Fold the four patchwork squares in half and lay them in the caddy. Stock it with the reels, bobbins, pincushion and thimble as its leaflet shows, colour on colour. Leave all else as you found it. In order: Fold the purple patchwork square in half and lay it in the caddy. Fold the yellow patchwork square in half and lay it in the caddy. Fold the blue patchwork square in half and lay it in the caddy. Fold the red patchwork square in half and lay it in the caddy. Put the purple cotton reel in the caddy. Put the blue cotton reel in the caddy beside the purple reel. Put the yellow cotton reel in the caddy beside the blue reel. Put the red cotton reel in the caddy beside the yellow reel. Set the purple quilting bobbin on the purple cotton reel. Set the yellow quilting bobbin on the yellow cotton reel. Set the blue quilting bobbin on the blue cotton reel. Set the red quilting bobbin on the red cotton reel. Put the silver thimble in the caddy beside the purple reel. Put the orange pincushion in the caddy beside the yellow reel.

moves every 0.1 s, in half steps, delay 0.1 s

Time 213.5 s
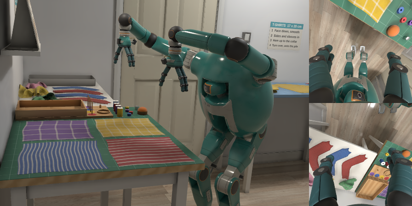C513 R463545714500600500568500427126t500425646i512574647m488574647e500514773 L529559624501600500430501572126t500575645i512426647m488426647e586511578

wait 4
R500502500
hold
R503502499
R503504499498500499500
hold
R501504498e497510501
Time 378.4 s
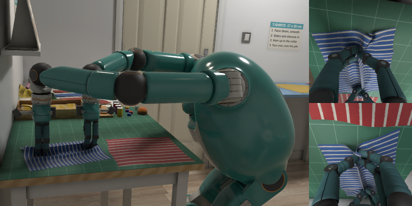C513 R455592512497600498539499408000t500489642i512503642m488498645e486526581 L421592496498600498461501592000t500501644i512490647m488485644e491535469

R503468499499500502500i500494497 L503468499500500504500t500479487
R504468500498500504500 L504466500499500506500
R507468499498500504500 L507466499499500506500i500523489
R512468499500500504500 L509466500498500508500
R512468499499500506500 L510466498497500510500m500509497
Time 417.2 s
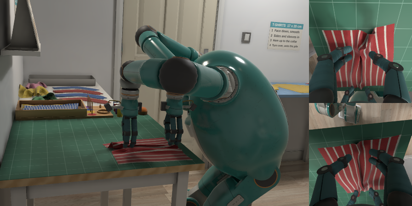C513 R525590526498600499529499404040t500470645i512528646m488528647e497505591 L487590514499600499471501596039t500529645i512472646m488472647e520523448

hold
R500502500
L500502500
hold
hold
R500502500
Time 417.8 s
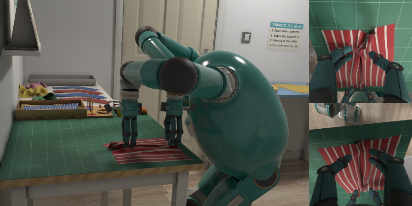C513 R525590526498600499529499404040t500470645i512528646m488528647e497505591 L487590514499600499471501596039t500529645i512472646m488472647e520524448

L500502500
hold
hold
R500502500t500501500i500499500m500499500 L498500499498500499500t500502500i500498500m500498500
Rt500502500i500498500m500497500 L497500501t500510500i500490500m500490500
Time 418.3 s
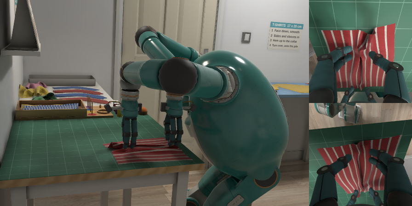C513 R525591526498600499529499404040t500471645i512528646m488528647e497505591 L486591514499600498471501596040t500529645i512472646m488472647e520524448

R499504502t500506499i500495499m500495499 L495500502497500501500t500518500i500482500m500482500
R497504501500498500500t500501500i500499500m500498500 L495500502496500500500t500524500i500476500m500476500
Rm500501500 Lt500528500i500474500m500473500
R500502500 L497498501496500498500t500519500i500481500
R500502500 L496498500
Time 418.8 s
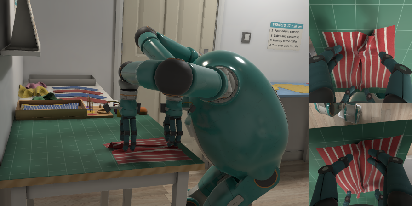C513 R524591526498600499529499404036t500473645i512526646m488526647e496506591 L485591514500600495471505596103t500561646i512441647m488440647e517525449

R499504502500498500500 L496500500496500498500
L496500500496500500500
R500502500
R498502499 L497500501498500499500
R498504499 L497500501496500498500
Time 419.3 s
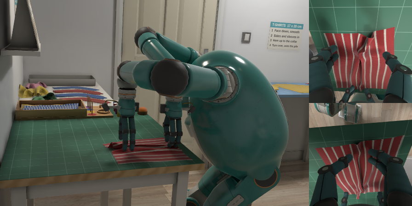C513 R524592526498600499530499405036t500473645i512526646m488526647e496507591 L484590514500600493471507596110t500564646i512438647m488437647e515525450

R499504502500498500500 L495500502496500498500
R499502502 L495500502496500500500
R500502500 L497500501496500500500
R498502499 L497500501
R498502499 L496500500496500498500
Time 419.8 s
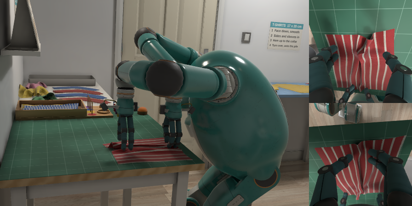C513 R524593527498600499531499405036t500473645i512526646m488526647e496507591 L483590514501599489471511595110t500564646i512438647m488437647e512526452

R499502502500498500500 L496500500
R499504502 L497500501496500498500
L497500501
R500504500 L497504501
R500506500 L500510500
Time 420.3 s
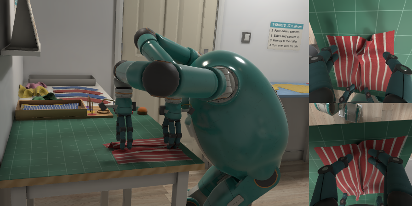C513 R523594527498600499532499405036t500473645i512526646m488526647e496508591 L482591514502599487472514595110t500564646i512438647m488437647e510527453

R500508500 L500514500
R500508500 L500512500
R500508500 L500512500
R500506500 L500510500
R500504500 L500508500
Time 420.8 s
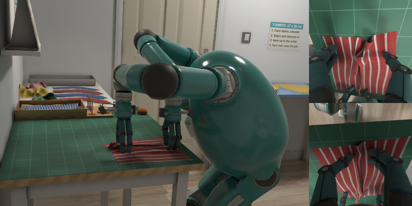C513 R524596527498600499532499405036t500472645i512526646m488526647e496509591 L482594514502599487472514595110t500564646i512438647m488437647e510528453

hold
hold
Rt500503500i500497500m500496500 L500504500
Rt500504500i500496500m500495500
Lt500500499
R500506500t500505500i500496500m500495500
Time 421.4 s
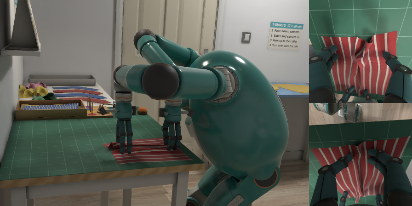C513 R524596527498600499532499405034t500473645i512525646m488523647e495509591 L482594514502599487472513595109t500564646i512438647m488437647e510528453

Rt500505500i500495500m500495500
Rt500505500m500495500 Lt500501500
Rt500505500i500501500m500495500
Rt500505500m500494500
Rt500505500m500498499
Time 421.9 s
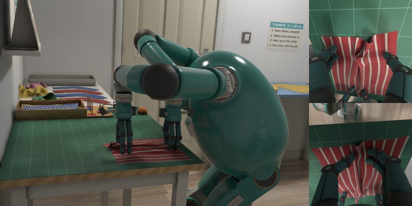C513 R524596526499600498532498405024t500480645i512523646m488520647e495509591 L482594514502599487472513595110t500564645i512438647m488437647e510528453

Rt500505500
Rt500505500
Rt500505500m500499500 Lt500500501
Rt500505500
Rt500506500i500500501
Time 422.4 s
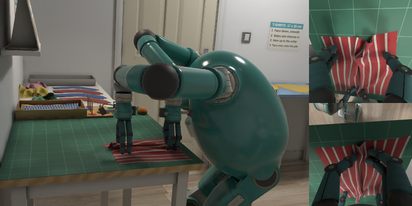C513 R523596527498600499532499405020t500486646i512526647m488519647e495509591 L482594514502599487472513595109t500564646i512438647m488437647e510528453

R500506500 Lt500501500
Rt500507499
Rt500508499i500499500
hold
Rt500506500
Rt500507499
Rt500508499
Rt500512495i500491498m500492498
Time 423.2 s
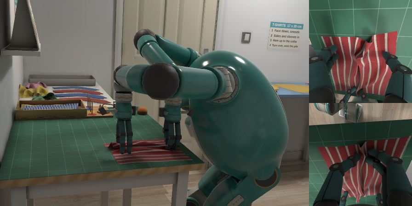C513 R523595527498600499532500405013t500492647i512526647m488519647e495509591 L482594514502599487472513595109t500564646i512438647m488437647e510528453

Rt500520488i500483495m500484494
Rt500524484i500478493m500479492 Lt500502500
hold
Rt500517489 Lt500501500
Lt500501499
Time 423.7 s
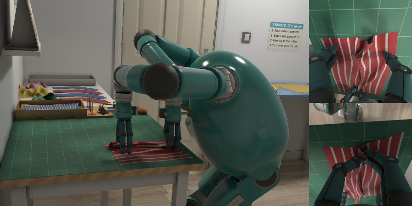C513 R524596527498600498532499405000t500503642i512515644m488514645e495509590 L482594514502599487472513595109t500564646i512438647m488437647e510528453

L499504502
L498504504
L496502507
L497502510
L496504512t500503500
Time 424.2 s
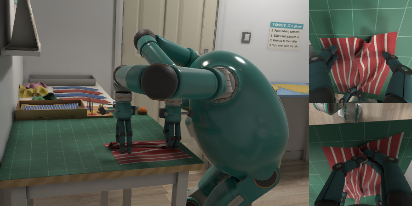C513 R524596527498600498532499405000t500503642i512515644m488514645e495509591 L482594515502599487472513595108t500562645i512438647m488437647e509529454

L496504512
R499502502 L495504513t500506500
L494504515t500507499
L494504515t500508499
L494504515t500508498
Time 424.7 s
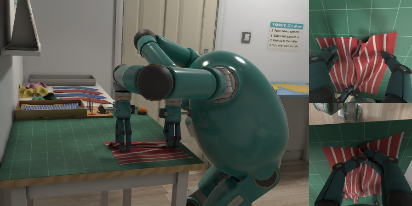C513 R524596527498600498532499405000t500503642i512515644m488514645e495509591 L481594518502599487472513595107t500561646i512438647m488437647e507529456

L494504515t500508498
R499500502 L494504515t500508498
L494504515
L494504515
L493504517
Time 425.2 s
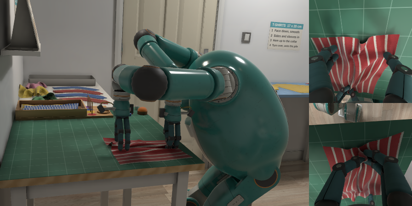C513 R523596527498600499532499405000t500503642i512515644m488514645e495509591 L480594522502599487472513595110t500565645i512438647m488437647e502531459

Rm500482493 L492502516t500505499
L493504514
L495502513t500502499
L495502513
L495502513
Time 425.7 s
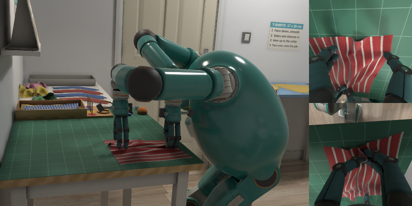C513 R523596527498600499532499405000t500503642i512515644m488514645e495509591 L479594526502599487472513595112t500567645i512438647m488437647e499532462

L497502510t500501500
L496502507
Lt500498501
Lt500497501
hold
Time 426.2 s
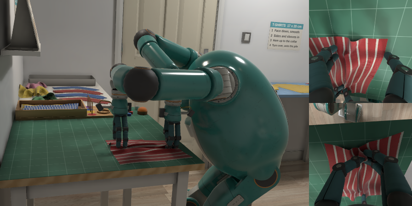C513 R523596527498600499532499405000t500503642i512515644m488514645e495509591 L478594527502599487472513595111t500566645i512438647m488437647e498532463

Lt500497501
hold
Lt500497501
Lt500489501i500508500m500508500
R500500500 L501498498t500487500i500511499m500511499
R500496500 L502494496500500500500t500488500i500511500m500511500
R500494500 L501490498502500501500t500493500i500511500m500511500e505488494
R500492500e502494501 L503488499t500495500i500512500m500512500e505486494
R500492500t500518489e504486502 L505486496502500501500t500495500i500512500m500512500
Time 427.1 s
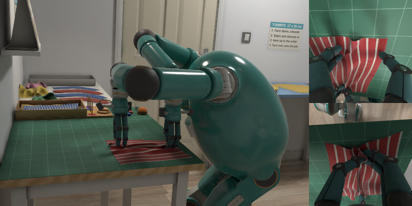C513 R524595527499600499532499405000t500503642i512515644m488514645e495509591 L478593527502599488472512595084t500553646i512452647m488451647e499531462

R498492499e501490503 L503488495504500502500t500493500i500512500m500512500
R500496500 L505494494504500500500t500492500i500512500m500512500
R500494500t500518488i500487495 L505492494t500491500i500512500m500512500
R500494500m500481492 L506492492502500501500t500491500i500505500m500505500
R500494500 L507494490504500502500t500489500i500505500m500505500
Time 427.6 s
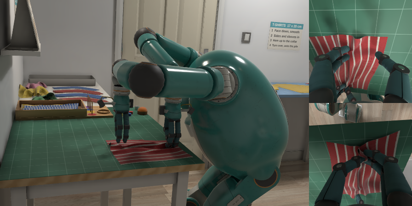C513 R523593527498600499532499405000t500503642i512515645m488514646e496507591 L479590526501600490472510595058t500543646i512468647m488467647e501529460

R500496500500502500500 L509494487t500488500
R500496500 L509494487504500500500t500497499i500504499m500504499
R500496500500502500500 L509494487t500490498i500510498m500511498
R500496500 L509496487502500501500t500497500i500502500m500502500
R500496500500502500500 L511496488502500501500t500490498i500505499m500505499
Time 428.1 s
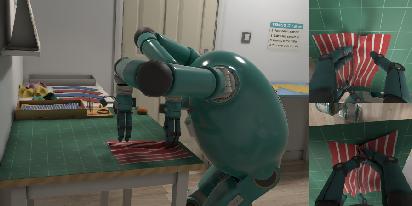C513 R523592527498600499530499405000t500503642i512515645m488514646e496506592 L482588522500600494471506596035t500529645i512477646m488477646e508527455

R500494500 L510498489504500502500t500501501i500496501m500496501
R502494501500502500500 L510498489i500496501
R500496500 L509500491503500499500m500496501
R499496502500502500500 L510502494503500499500
R499494502 L512502495502500501500
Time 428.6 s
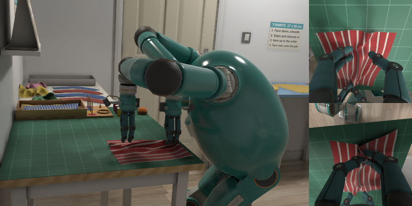C513 R523591527498600499529499404000t500503642i512515645m488514646e496506592 L485588520499600496471503596037t500528645i512474647m488474647e513525452

R500494500500502500500 L512504495502502501500
R500494500 L511506497503502499500
L511506497
R499496502500502500500 L510506498502502501500
L507506499
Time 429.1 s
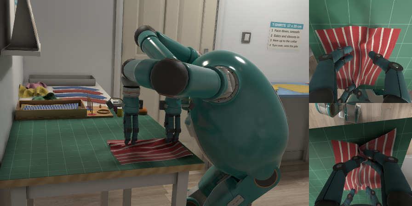C513 R523589527498600499528499404000t500503642i512515645m488514646e496505593 L488589518499600498472502596038t500528646i512473647m488474647e516525450

R500498500
hold
hold
R500496500
R500492500
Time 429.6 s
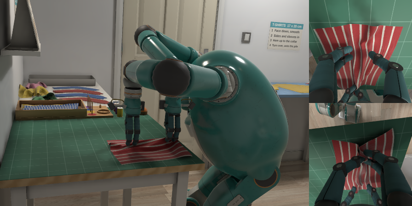C513 R523588527498600499527499404000t500503642i512515645m488514646e496504593 L489590518498600499473501596038t500528646i512473647m488474647e516525450

R502488501
R502486501
R502482501
R502480501
R502482501
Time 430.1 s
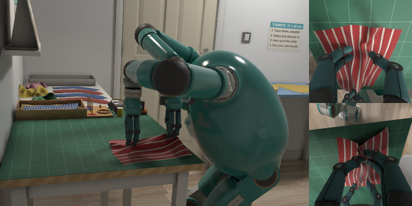C513 R524584528498600499527499404000t500503642i512515645m488514646e496502594 L489590518498600499473501596038t500528646i512473647m488474647e516525450

R502484501e504486505
R502488501
R500492500
R500496500
hold
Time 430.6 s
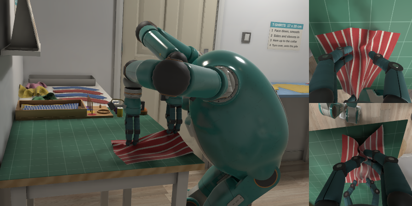C513 R524581528498600499527499404000t500503642i512515645m488514646e497500594 L489590518498600499473501596038t500528646i512473647m488474647e516525450

hold
L504500500t500502500i500497500m500497500
L507500499t500508500i500492500m500491500
L509500500i500492500m500492500
L512502502
L515504501
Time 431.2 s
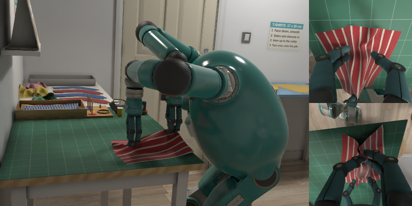C513 R524581528498600499527499404000t500503642i512515645m488514646e497500594 L491590519498600499473501596052t500535646i512466647m488466647e517525449

L513504500
L511506501
L508508502e498514499
L507512504e492544498
Re499500502 L505514503e493574496
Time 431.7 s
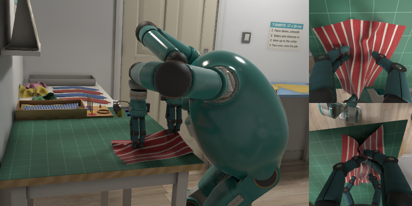C513 R524581528498600499527499404000t500503642i512515645m488514646e497501594 L493592519498600499473501596053t500536646i512465647m488465647e517529449

L504514500e496578495
L503514499e498560499
L500510500e498536499
L500506500e500518500
L502504501
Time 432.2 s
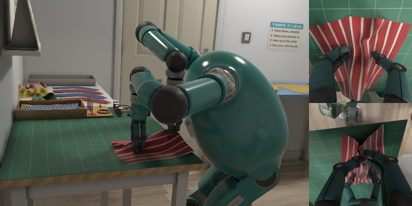C513 R524581528499600499527499404000t500503642i512515645m488514646e497501594 L494595519499600499473501596053t500536646i512465647m488465647e516542448

hold
L500502500
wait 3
Lt500496500i500504500m500504500
Lt500495500i500505500m500505500
Lt500495500i500505500m500505500
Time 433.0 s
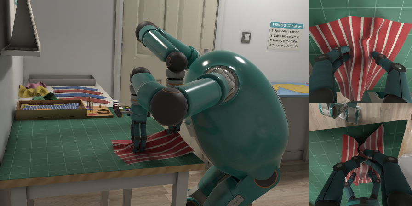C513 R524581528498600499527499404000t500503642i512515645m488514646e497501594 L494595519499600499473501596048t500533646i512468647m488468647e516543449

Lt500495500i500505500m500505500
Lt500495500i500505500m500505500
Lt500495500i500506500m500505500
Lt500495500i500506500m500505500
Lt500495500i500506500m500505500
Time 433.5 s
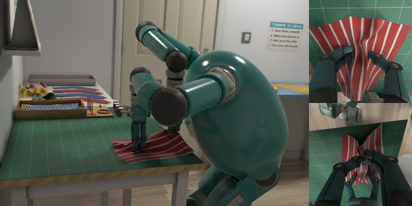C513 R524581528498600499527499404000t500503642i512515645m488514646e497501594 L494595519499600499473501596034t500526646i512475647m488475647e516543449

Lt500495500i500506500m500505500
Lt500495500i500506500m500505500
Lt500495500i500506500m500505500
Lt500495500i500506500m500505500
Lt500495500i500506500m500505500
